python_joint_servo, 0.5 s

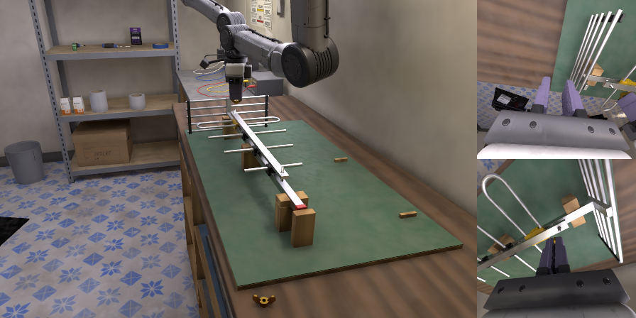R joints 12 -3 -104 100 12 -99 -52, 24 128 172, 0 0 -100, 36 93 0, 2. L joints -46 59 -32 136 8 -67 59, 56 299 198, 1 0 -100, -3 -100 0, 24. Torso joints 672. Base. Camera -277 -950 463, 25 87 -41, 96 -28 0
right.servo_j([0.208, -0.044, -1.816, 1.742, 0.216, -1.729, -0.914])
right.gripper.move(0.002)
left.servo_j([-0.794, 1.032, -0.560, 2.368, 0.137, -1.170, 1.032])
left.gripper.move(0.024)
torso.move(0.672)
base.move(0.000, 0.000, 0.000)

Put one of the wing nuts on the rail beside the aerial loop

right.servo_j([0.202, -0.066, -1.819, 1.713, 0.211, -1.722, -0.913])
right.gripper.move(0.000)
left.servo_j([-0.791, 1.033, -0.560, 2.368, 0.143, -1.172, 1.030])
